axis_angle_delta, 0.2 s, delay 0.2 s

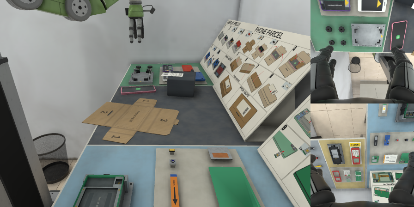R 530 -617 1025, 0 0 -100, 0 100 0, 126, tips 18 -101 127, 18 102 129, -18 102 129, -18 -102 129. L 369 470 1022, 0 0 -100, 0 -100 0, 126, tips 18 74 147, 18 -74 147, -18 -74 147, -18 74 147. Base. Camera 500 -585 1160, -4 90 -42, 100 4 -2

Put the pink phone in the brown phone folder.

right position: 0.3 -0.3 -0.4; rotation: 0.83 0.51 -0.23 0.2; thumb: 0.0 0.0 0.0; index: 0.0 0.0 0.0; middle: 0.0 0.0 0.0; ring: 0.0 0.0 0.0
left position: 0.4 -0.4 0.1; rotation: 0.78 0.59 -0.19 0.1
